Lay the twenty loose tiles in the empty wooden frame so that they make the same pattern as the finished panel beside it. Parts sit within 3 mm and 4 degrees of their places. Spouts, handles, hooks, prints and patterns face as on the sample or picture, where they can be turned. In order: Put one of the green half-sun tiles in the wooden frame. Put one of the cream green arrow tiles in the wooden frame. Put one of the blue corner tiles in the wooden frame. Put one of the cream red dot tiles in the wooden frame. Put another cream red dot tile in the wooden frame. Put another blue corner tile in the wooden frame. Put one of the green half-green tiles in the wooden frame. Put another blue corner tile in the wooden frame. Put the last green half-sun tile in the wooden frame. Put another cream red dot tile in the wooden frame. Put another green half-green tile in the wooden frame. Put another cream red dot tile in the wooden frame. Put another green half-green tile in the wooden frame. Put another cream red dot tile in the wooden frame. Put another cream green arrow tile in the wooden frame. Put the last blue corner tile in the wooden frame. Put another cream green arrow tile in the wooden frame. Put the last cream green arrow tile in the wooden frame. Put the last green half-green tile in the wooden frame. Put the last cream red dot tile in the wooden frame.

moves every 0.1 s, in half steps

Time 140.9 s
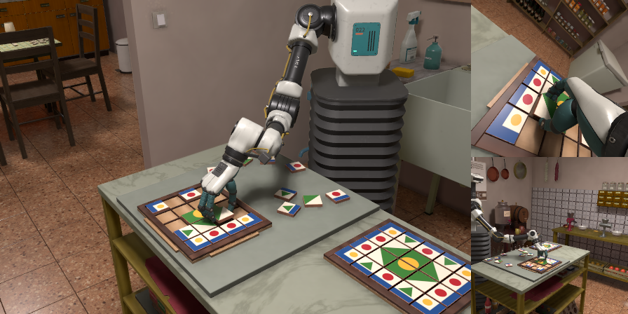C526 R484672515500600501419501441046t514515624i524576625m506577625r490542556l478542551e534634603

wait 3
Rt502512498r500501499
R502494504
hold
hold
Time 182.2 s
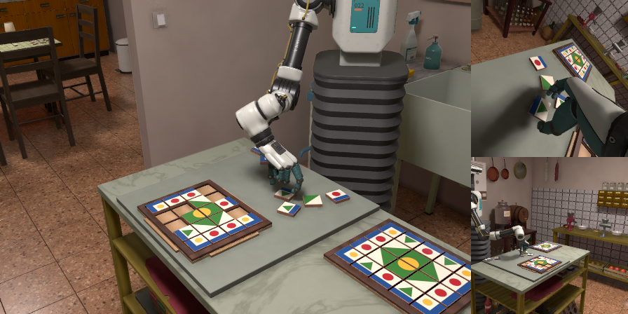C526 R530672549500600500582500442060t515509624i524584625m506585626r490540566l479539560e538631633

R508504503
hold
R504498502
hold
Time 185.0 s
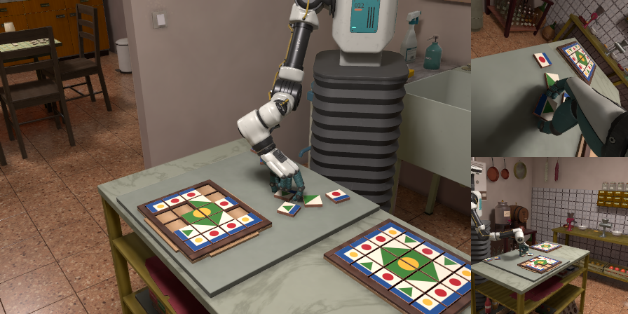C526 R531678549500600500582500443056t515511624i524581625m506583625r490540566l479539560e539631633

Rt500505500i500495500m500495500
Rt500504500i500495500m500495500
Rt500504500m500495500
Rt500499500i500500501m500495500
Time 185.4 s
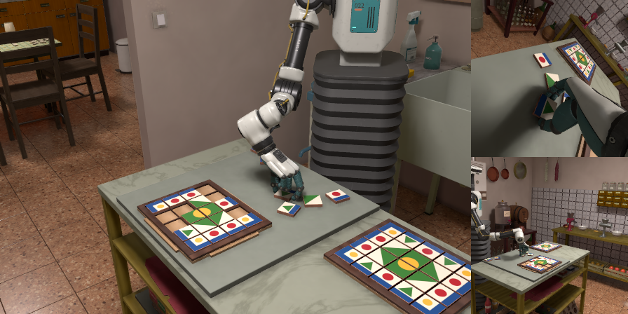C526 R531678549500600500582500443049t515514624i524577625m506579626r490540566l479539560e539631633

Rt500502500i500499500m500499500
Rt501507499i500496499m500498499r500500498l500500498
Rt501512499i499494499m500497499r500500497l501500497
Rm500496499r500500497
R502488500t501512499i499493499m500494499r500500497l501501497
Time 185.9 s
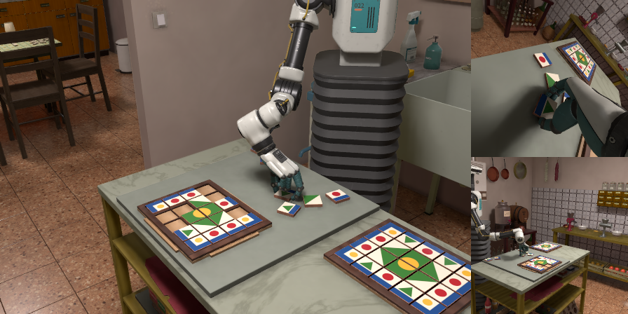C526 R531678549500600500582500443047t515516624i524577625m506578625r490540563l479539557e539631633

R502474500i499492499r500500497
R496462500500502500500r500500497l501501498
R488456499500504500500r500500497l500500498
R472458499500508500500
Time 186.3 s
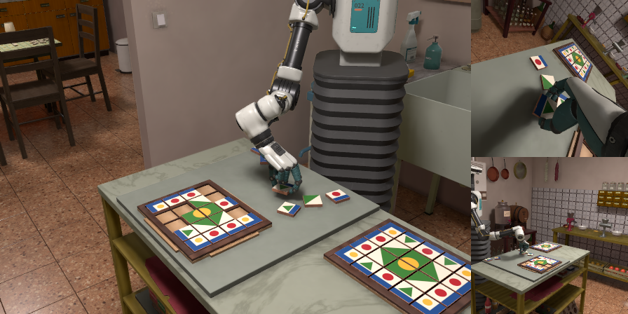C526 R529671549500600500581500441046t515516625i523577625m506577625r490540559l479540554e538631633

R454464497500512500500i500493499r500501498l500500498
R434472497500514500500
R418476493500514500500
R406484494500514500500r499501499l500501499
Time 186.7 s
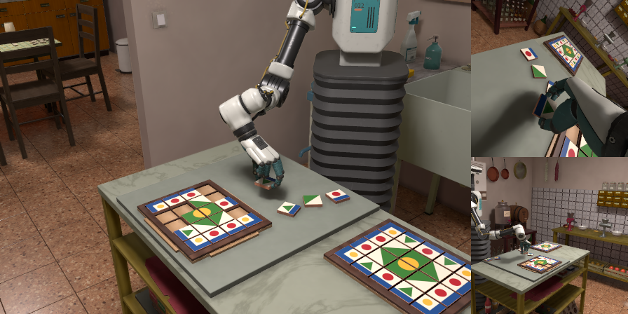C526 R514666548500600501575500434046t515516625i524577625m506577625r490541558l479540552e528627633

R400490493500514500500
R402494493500514502500
R406494494498514502500r500501499l500501499
R418498495498514502500
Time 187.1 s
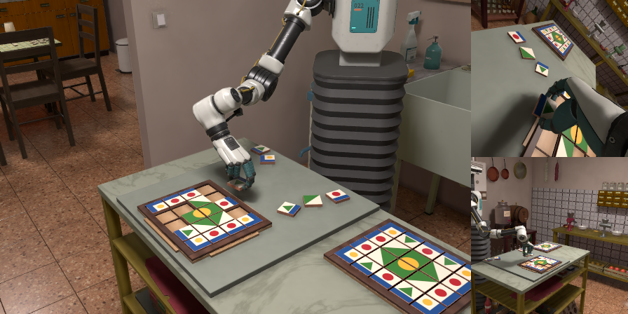C526 R495666546500600500568500427046t515516625i524577625m506577625r490542556l478541551e518619630

R428502496500514500500
R440508495500512500500
R452514497500512502500
R464516500500510502500
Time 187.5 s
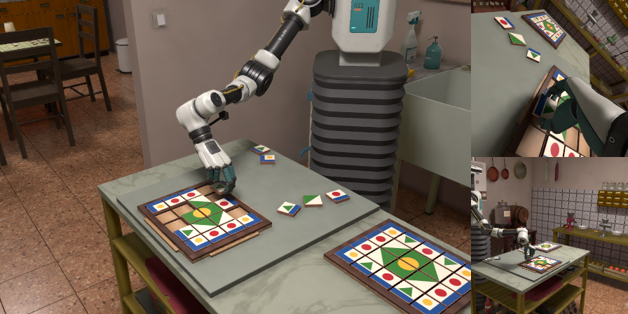C526 R483669545500600500562500421046t515516625i524577625m506577625r490542556l478542551e513613625

R476514501500508502500
R486510500
R492506501500504502500
R498502502
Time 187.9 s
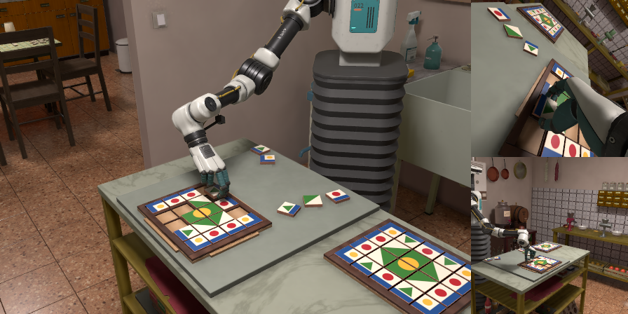C526 R479672545500600501559501419046t515516625i524577625m506577625r490542556l478542551e512611623

R500500502
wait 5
R504494502
hold
hold
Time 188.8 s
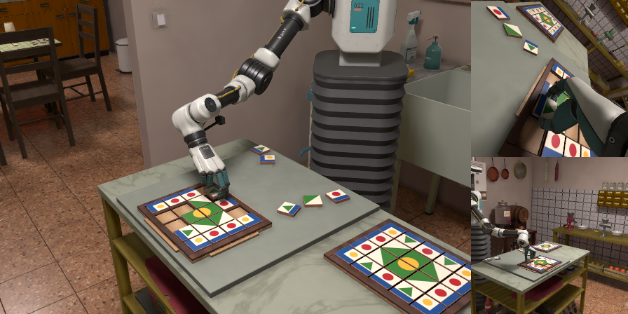C526 R479672545500600500559501419046t515516625i524577625m506577625r490542556l478542551e512611623

hold
R502498502498502500500
R502500502498504500500
R502502502
R504502502
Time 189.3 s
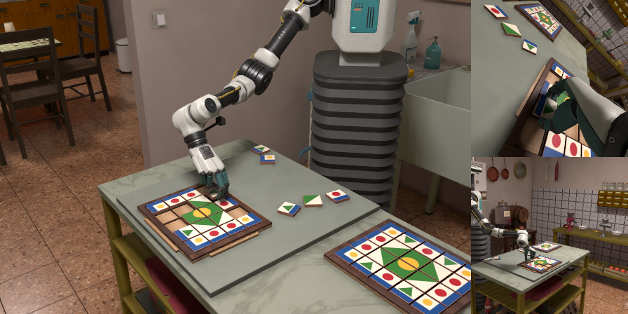C526 R479673545500600500557500418046t515516625i524577625m506577625r490542556l478542551e512612624

hold
R504498502
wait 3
Rt500506500i499496500m500498500
Rt501500500i500499500m500499500
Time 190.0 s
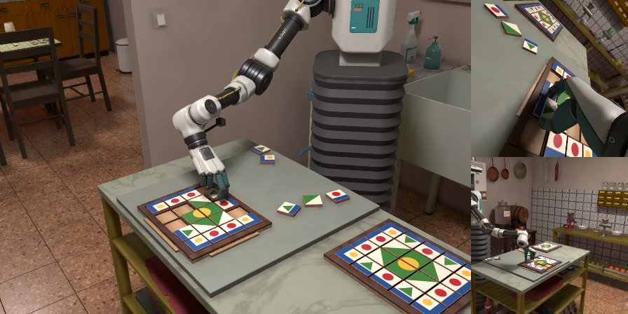C526 R479673545500600500557500418047t515515625i524577625m506577625r490542556l478542551e513612624

Rt500498500i500502500m500502500
Rt500496500i500505500m500504500
Rt500494500i500507500m500507500r500499502l500499501
Rt500496500r500497503l501497503
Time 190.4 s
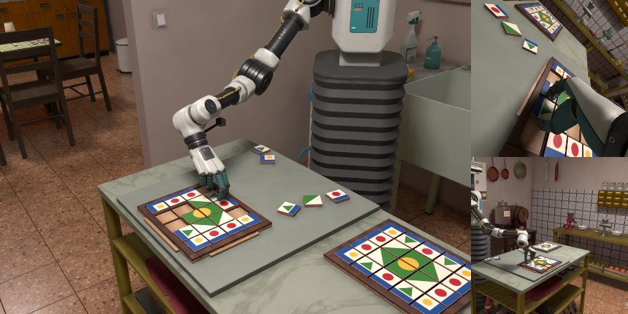C526 R479673545500600500557500418056t515511625i524582626m506582625r490542557l478541551e513612624

Rm500503500r500499506l501498505
Rr500500504
R502488502r500500503l500500502
R504472502r500500502l500500502
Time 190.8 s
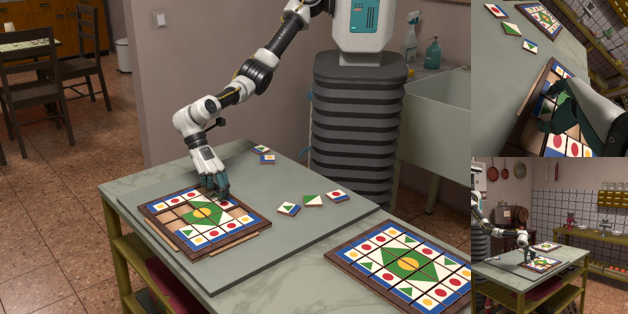C526 R479673545500600500557500418060t515509625i524584626m506585625r490540562l479539556e513612624

R505462507500496500500r500500502
R512460515500490500500r500500502
R521468528500482500500r500500502l501500502
R529482543500474500500r500500502
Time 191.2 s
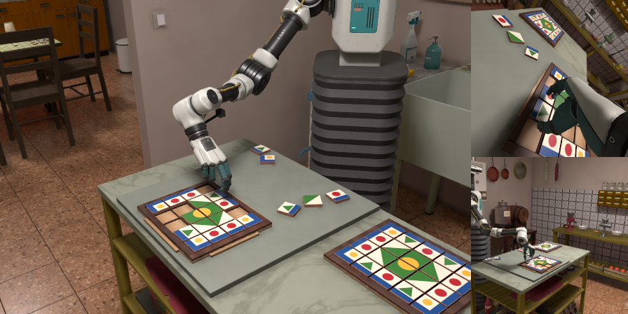C526 R480667547500600500561500421061t515509625i524584626m506585625r490540564l478539558e511613628

R540492559500470500500
R549496572500470498500l500500501
R555498582500470498500
R561498589500470500500
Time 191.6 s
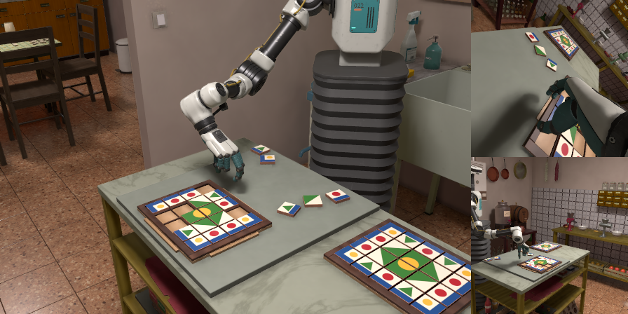C526 R488666559500600500575500434061t515509625i524584626m506585625r490540566l479539559e508618643

R564496592502470500500
R562496591502470498500
R562498591500470498500
R562498591500470498500
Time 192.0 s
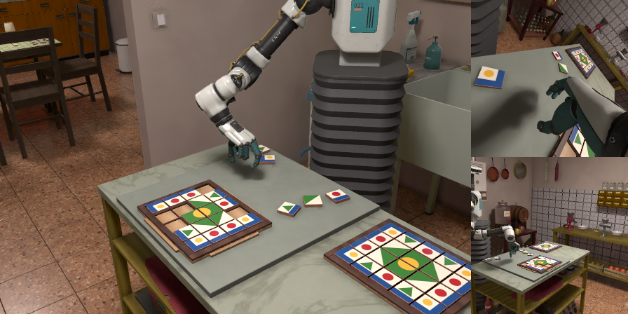C526 R502666579499600500589500454061t515509625i524584626m506585625r490540566l479539560e504618662

R561498587500470498500
R556498580502472498500
R551502572500472500500
R545510563500470500500
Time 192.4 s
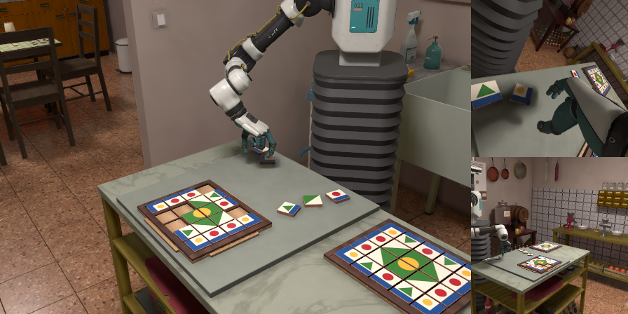C526 R513666596500600500596500473061t515509625i524584626m506585625r490540566l479539560e500612677

R537516552500472498500
R530520541502474498500
R523518531502478500500
R518518522500482500500
